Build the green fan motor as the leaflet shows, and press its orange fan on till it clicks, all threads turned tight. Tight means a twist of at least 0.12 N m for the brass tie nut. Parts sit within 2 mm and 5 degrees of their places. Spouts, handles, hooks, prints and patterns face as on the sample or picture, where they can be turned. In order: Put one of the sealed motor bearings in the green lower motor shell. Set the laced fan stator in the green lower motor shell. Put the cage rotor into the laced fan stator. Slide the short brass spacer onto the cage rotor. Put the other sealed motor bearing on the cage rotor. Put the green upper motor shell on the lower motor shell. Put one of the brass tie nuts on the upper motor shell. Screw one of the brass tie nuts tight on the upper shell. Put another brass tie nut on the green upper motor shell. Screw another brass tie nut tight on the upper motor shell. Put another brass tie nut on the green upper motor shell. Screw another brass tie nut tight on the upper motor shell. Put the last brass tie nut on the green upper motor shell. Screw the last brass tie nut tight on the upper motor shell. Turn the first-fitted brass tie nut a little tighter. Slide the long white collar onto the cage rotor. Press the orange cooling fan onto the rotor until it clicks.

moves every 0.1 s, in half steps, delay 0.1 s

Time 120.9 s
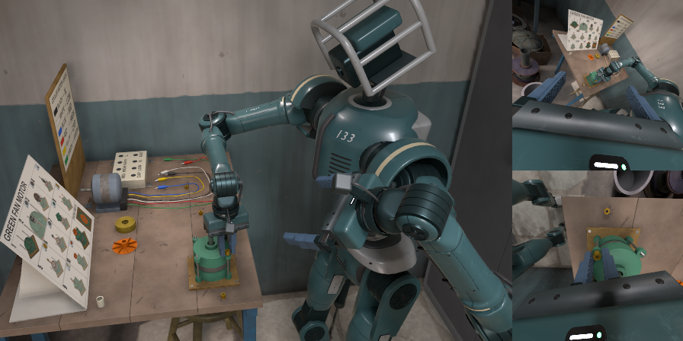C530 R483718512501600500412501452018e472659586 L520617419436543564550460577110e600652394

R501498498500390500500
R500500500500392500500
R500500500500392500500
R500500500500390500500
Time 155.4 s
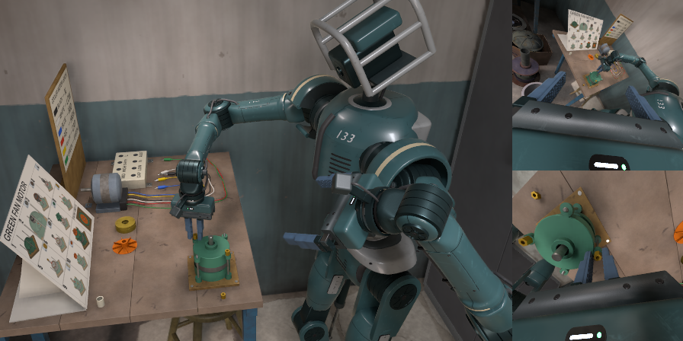C530 R460718529501600501400501508018e475655602 L520617419436543564550460577110e600652394

R500500500500390500500
R500498500500390500500e496482500
R500500500501390498500
R500500500501392498500
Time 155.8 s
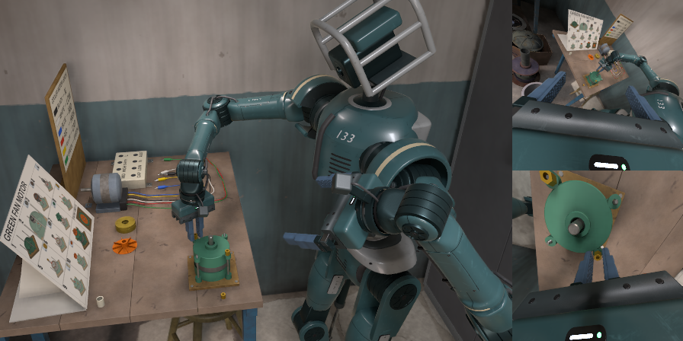C530 R460718529501600501428501431018e474652601 L520617419436543564550460577110e600652394

R500500500500392500500
R500500500500390500500
R500500500500390500500
R500500500500392500500
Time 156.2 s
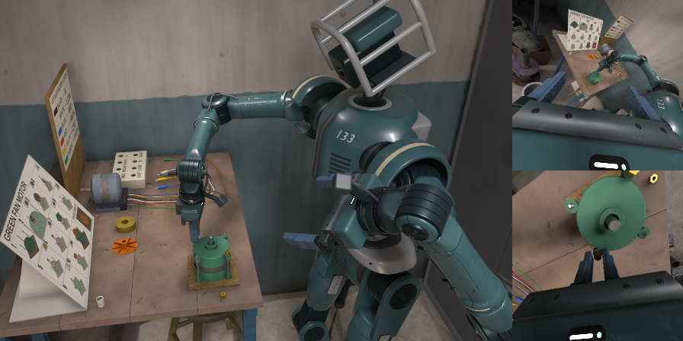C530 R460718530501600501503501400018e474650601 L520617419436543564550460577110e600652394

R500500500500390500500
R500500500501398498500
R500500500501438498500
R500500500500478500500
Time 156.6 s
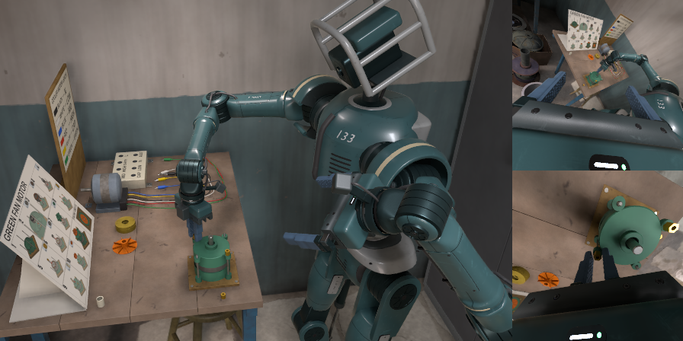C530 R460718529501600501571500430018e473648601 L520617419436543564550460577110e600652394

hold
hold
R500500500500526500489
R500500500500554500500
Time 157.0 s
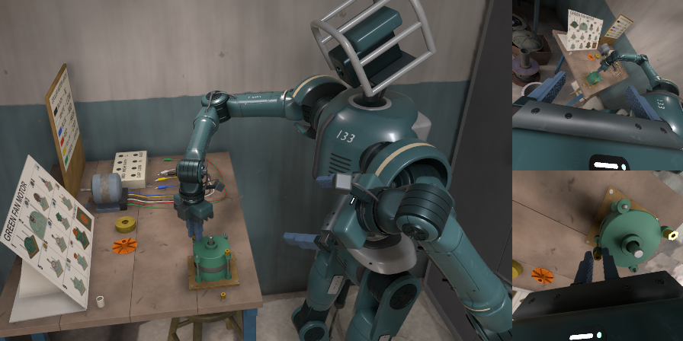C530 R460718529501600501572500431016e473648601 L520617419436543564550460577110e600652394

R500500500500578500500e500500500
R500500500500598500500
R500500500500608500500
R500500500500610500504
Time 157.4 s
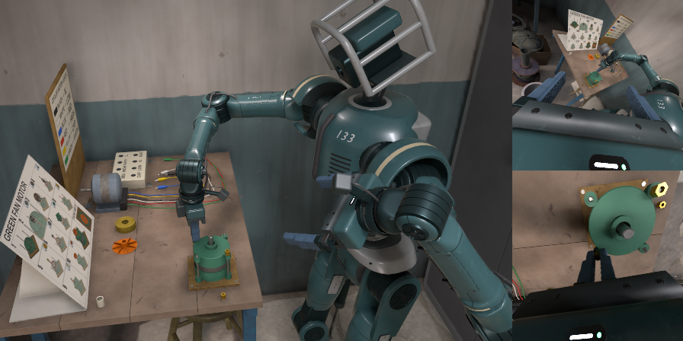C530 R460718530501600501516500401011e473649601 L520617419436543564550460577110e600652394

R500500500500610500500
R500500500500608500500
R500500500500608500500
R500500500500610500500
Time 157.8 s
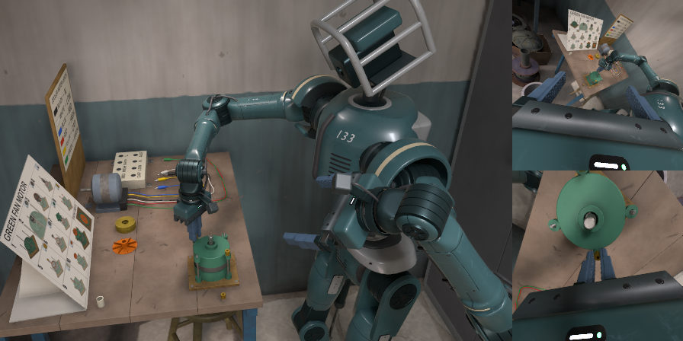C530 R460718530501600500438501422011e474651601 L520617419436543564550460577110e600652394

R500500500500610500500
R500500500500610500500e501506498
R500500500502610501500
R500500500502610501500
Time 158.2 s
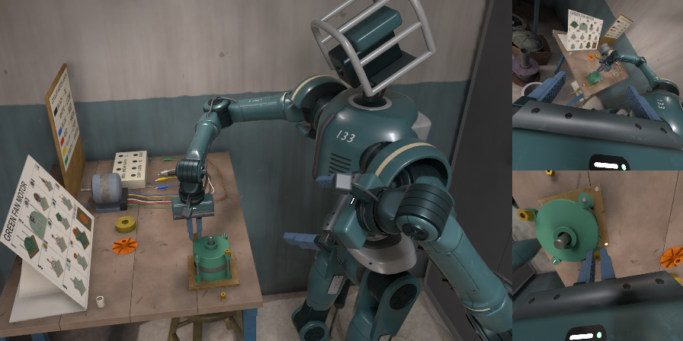C530 R460718530501600500400501494011e475654602 L520617419436543564550460577110e600652394

R500500500500610500500
R500500500499608502500
R500500500500608500500
R500500500500610500500
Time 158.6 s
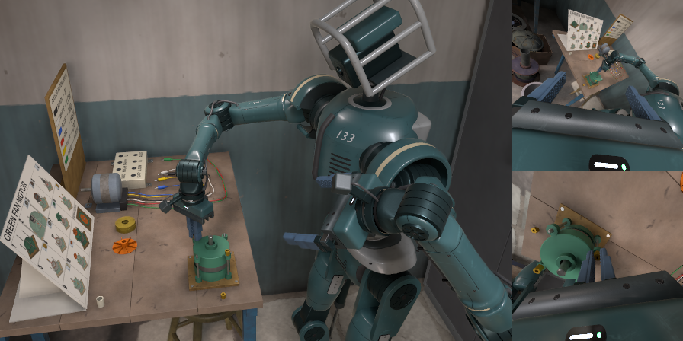C530 R460718529501600500428500570011e475656602 L520617419436543564550460577110e600652394

R500500500500610500500e502504501
R500500500500610500500
R500500500502610501500
R500500500502608501500
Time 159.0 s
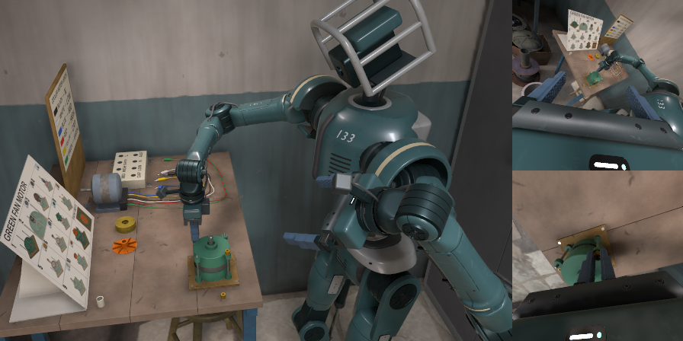C530 R460718529501600500504500600011e476658602 L520617419436543564550460577110e600652394

R500500500500608500500
R500500500500610500500
R500500500500610500500
R500500500500602500500
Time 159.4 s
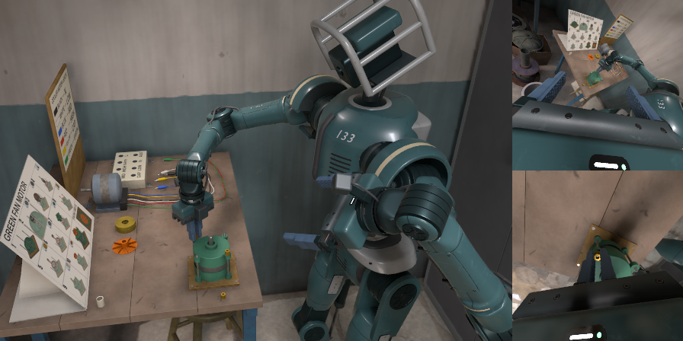C530 R460718529501600500577499564011e477662602 L520617419436543564550460577110e600652394

R500500500500562500500
R500500500500522500500
hold
hold
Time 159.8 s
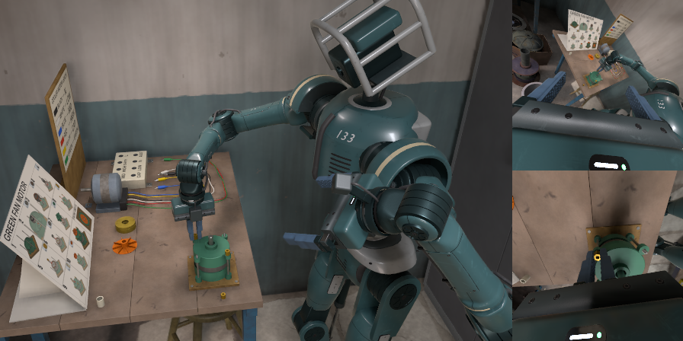C530 R460718529501600500595499530011e478664601 L520617419436543564550460577110e600652394

R500500500500474500510
R500500500500446500507
R500500500500422500500
R500500500500402500500
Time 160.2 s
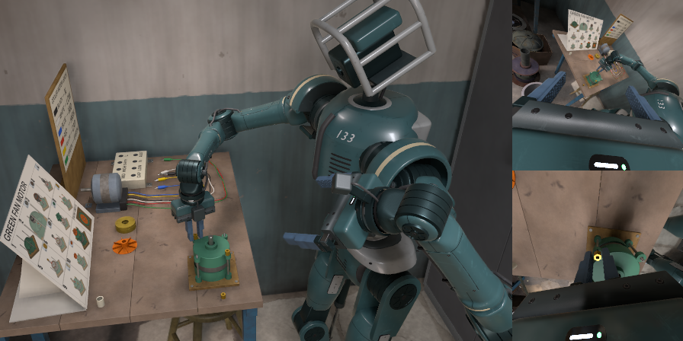C530 R460718529501600500584499555018e478663601 L520617419436543564550460577110e600652394

R500500500500392500500
R500500500500390500500
R500500500500392500500e493480500
R500500500500392500500
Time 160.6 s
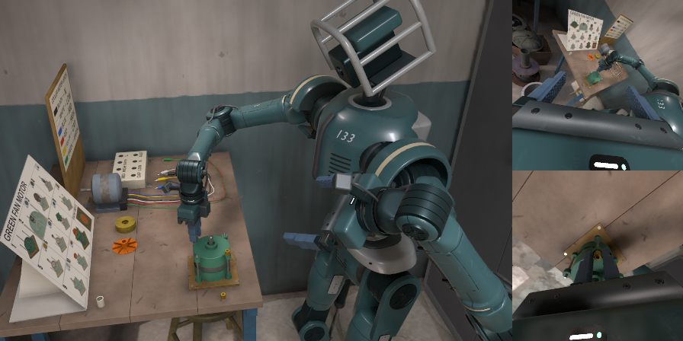C530 R460719529501600500518499598018e477661602 L520617419436543564550460577110e600652394

R500500500500390500500
R499500502500390500500
R500500500500390500500
R500500500500392500500
